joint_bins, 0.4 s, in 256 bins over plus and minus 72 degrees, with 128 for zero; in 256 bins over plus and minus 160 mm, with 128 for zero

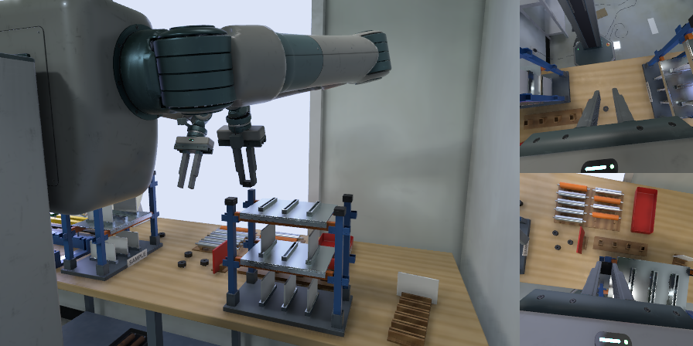R joints 100 31 -104 122 -106 78 93, 572 -106 1148, 31 0 -95, 0 -100 0, 24. L joints 92 22 -105 72 -65 95 48, 617 140 1109, -43 0 -90, -1 100 1, 30. Torso joints 889. Base. Camera -373 -507 1342, 92 35 -17, 36 -93 0

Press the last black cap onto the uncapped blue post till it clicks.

128 128 128 126 128 127 126 0 128 128 128 128 128 128 128 59 128 128 128 128
